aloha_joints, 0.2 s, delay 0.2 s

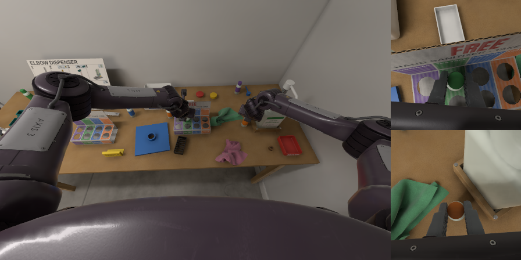R joints 64 45 -86 81 -52 -42 -40, 617 -298 94, 47 -25 -85, -47 -88 0, 24. L joints 85 18 -118 77 -38 -22 -46, 624 45 96, 51 -11 -85, -22 -98 0, 24. Torso joints 824. Base. Head 0 57. Camera 127 -1 721, 54 0 -84, 0 -100 0
[1.478, 0.308, -2.056, 1.352, -0.668, -0.392, -0.795, 0.22, 1.120, 0.793, -1.493, 1.415, -0.903, -0.738, -0.701, 0.22, 0.824, 0.000, 0.000, 0.000, 0.001, 1.001]

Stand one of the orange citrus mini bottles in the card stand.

[1.480, 0.312, -2.055, 1.360, -0.673, -0.394, -0.792, 0.31, 1.121, 0.794, -1.491, 1.419, -0.909, -0.739, -0.698, 0.17, 0.824, 0.000, 0.000, 0.000, 0.000, 1.001]
